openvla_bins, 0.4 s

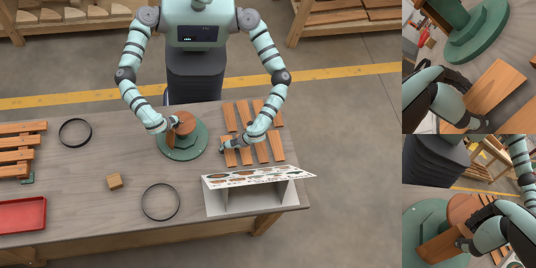R -128 -25 1564, -7 45 89, 72 -59 36, 12, tips 14 25 104, 17 50 105, 3 49 105. L 131 75 1701, -4 45 89, 99 -11 10, 50, tips 13 -7 105, 18 -69 106, 4 -69 105. Base. Camera 2381, 4 -45 -89

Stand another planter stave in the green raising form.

128 127 128 128 127 128 64 128 122 129 128 134 129 128 133 129 128 128 127 128 128 128 109 128 125 128 128 127 128 128 128 128 128 128 128
